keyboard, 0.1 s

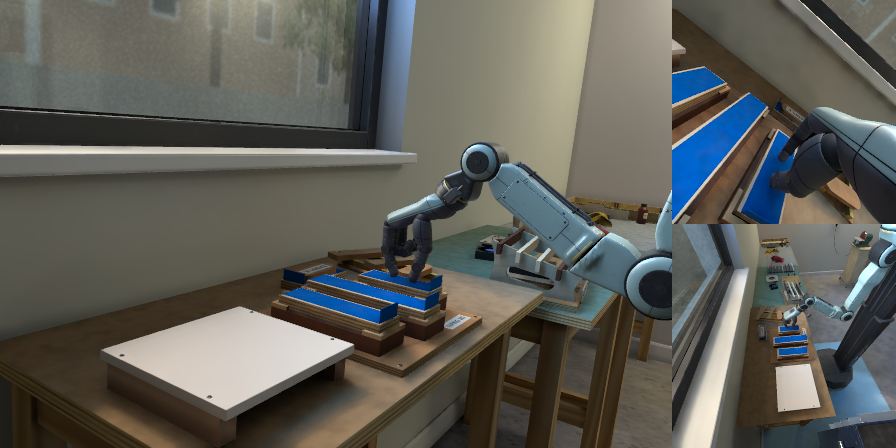R 151 273 1071, -3 100 2, -82 -4 57, 11, tips 19 32 150, 21 72 150, 7 52 89, -13 49 79. Base. Camera 304, 1 18 98, 100 -8 0

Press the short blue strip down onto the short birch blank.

> a10 r1 w7 x10 thumb 1 0 -1
